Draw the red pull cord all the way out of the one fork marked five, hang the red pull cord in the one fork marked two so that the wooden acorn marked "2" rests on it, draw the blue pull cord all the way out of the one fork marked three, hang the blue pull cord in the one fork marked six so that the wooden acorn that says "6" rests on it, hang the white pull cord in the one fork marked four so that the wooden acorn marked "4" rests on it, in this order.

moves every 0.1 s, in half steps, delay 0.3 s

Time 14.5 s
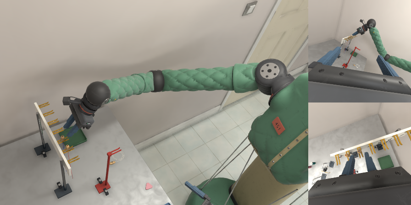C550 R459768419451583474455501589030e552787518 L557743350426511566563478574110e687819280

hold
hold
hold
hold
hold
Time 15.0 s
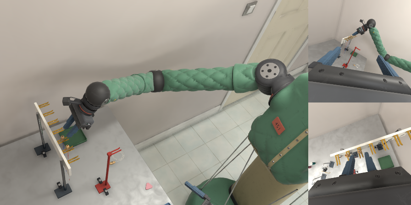C550 R459768418451583474455501589030e552787518 L557743350426511566563478574110e687819280

hold
R500498500
R498502499
R495510496
R492518494
R488524493503500500500
R483526492
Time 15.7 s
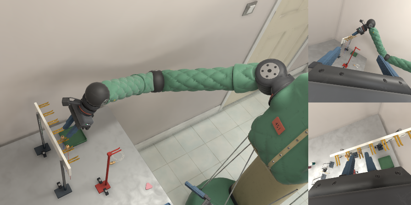C550 R458769418451583474455501589030e552787518 L557743350426511566563478574110e687819280

R486520492500498500500
R492516494e500512477
R497510497e501510480
R498504499
hold
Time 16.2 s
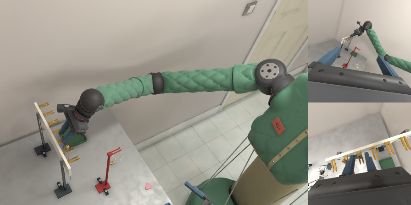C550 R454776416451584475454500589030e552789516 L557743350426511566563478574110e687819280

hold
R503496500500500500470
hold
hold
hold
hold
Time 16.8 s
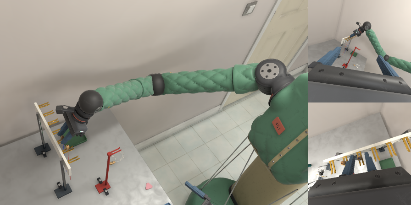C550 R453777416451584475454500589030e553790515 L557743350426511566563478574110e687819280

hold
hold
hold
hold
R503492503
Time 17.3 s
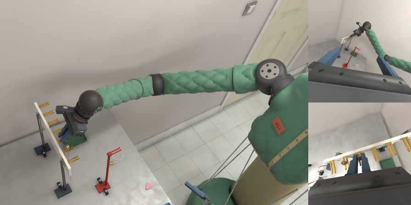C550 R453777415451584475454500589011e553790515 L557743350426511566563478574110e687819280

R507486503
R517482508
R532486518
R543492529
R544496541
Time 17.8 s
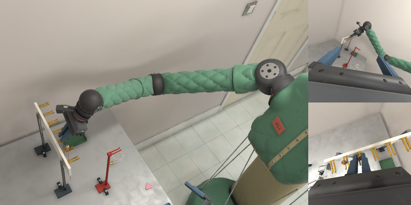C550 R454776416451584475454500589011e553789515 L557743350426511566563478574110e687819280

R535494549
R509496559
R483498566
R464496574e506494525
R455498579
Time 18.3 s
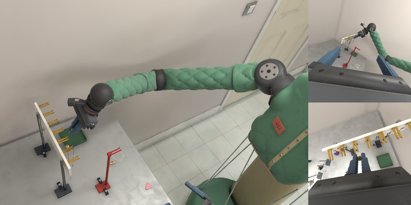C550 R463774425451583475454500589011e557791526 L557743350426511566563478574110e687819280

R453498578
R454494573
R458494556
R460496537
R468498511
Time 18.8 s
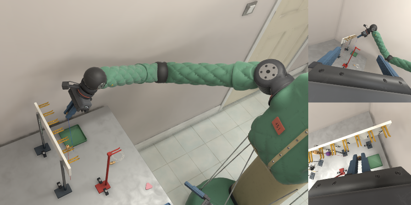C550 R453775445452584475454500589011e559788537 L556743350426511566563478574110e687819280

R475498493
R486496489
R495496493
hold
hold
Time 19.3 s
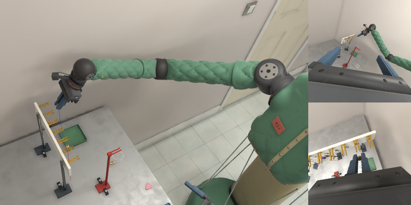C550 R442775452452584475454500589011e558785537 L557743350426511566563478574110e687819280

hold
hold
hold
hold
hold
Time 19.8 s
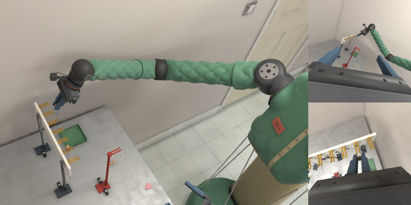C550 R441775452451584475454500589011e557784536 L557743350426511566563478574110e687819280

R504496498
hold
R504496498
hold
hold
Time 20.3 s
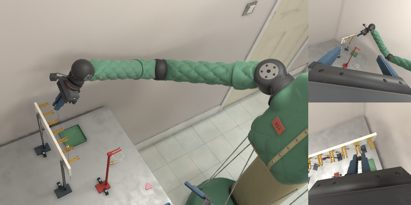C550 R441775452452584475454500589011e557784536 L557743350426511566563478574110e687819280

hold
hold
hold
hold
hold
